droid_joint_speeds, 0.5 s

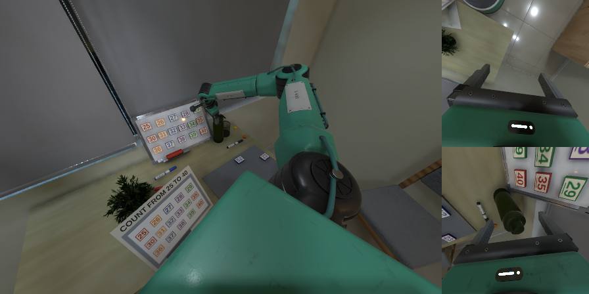R joints 103 67 -121 84 -109 67 -53, 638 -614 982, 22 -36 -91, 94 -17 30, 100. L joints 154 66 -134 93 114 -105 21, 504 497 1304, 0 0 -100, 0 100 0, 110. Torso joints 696. Base. Head -50 45. Camera 107 -62 1489, 45 -54 -71, -77 -64 0

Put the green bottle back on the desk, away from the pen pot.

[-0.08, -0.11, 0.20, -0.81, 0.92, 0.39, -1.47, 0.09, 0.00, 0.00, 0.00, 0.00, 0.00, 0.00, 0.00, 0.00, 0.000, 0.000, 0.000, 0.000, 0.00, 0.00]
